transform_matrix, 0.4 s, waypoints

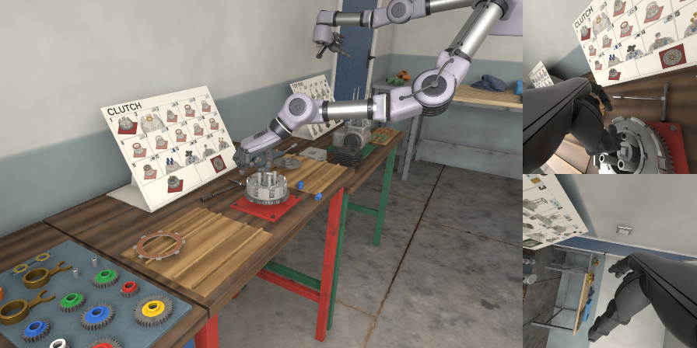R 643 -365 338, -59 -67 -45, 68 -71 16, 96, tips 15 -12 123, 26 105 124, 5 106 125, -16 106 122, -40 102 103. L 521 614 94, 9 5 -99, -82 -57 -10, 13, tips 15 -26 109, 23 -65 109, 5 -43 74, -11 -40 66, -27 -38 59. Base. Camera 16 1377 492, 48 -78 -40, -85 -53 2
right matrix: 0.429 0.684 -0.591 0.643 0.209 -0.711 -0.671 -0.365 -0.879 0.164 -0.448 0.338; gripper: 0.096; thumb: 0.015 -0.012 0.123; index: 0.026 0.105 0.124; middle: 0.005 0.106 0.125; ring: -0.016 0.106 0.122; little: -0.040 0.102 0.103
left matrix: 0.571 -0.816 0.086 0.521 -0.821 -0.569 0.051 0.614 0.007 -0.100 -0.995 0.094; gripper: 0.013; thumb: 0.015 -0.026 0.109; index: 0.023 -0.065 0.109; middle: 0.005 -0.043 0.074; ring: -0.011 -0.040 0.066; little: -0.027 -0.038 0.059
base: 0.000 0.000 0.000

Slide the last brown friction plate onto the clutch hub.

left matrix: 0.570 -0.817 0.085 0.521 -0.821 -0.568 0.050 0.614 0.008 -0.098 -0.995 0.135; gripper: 0.012; thumb: 0.015 -0.027 0.109; index: 0.023 -0.065 0.110; ring: -0.012 -0.041 0.065
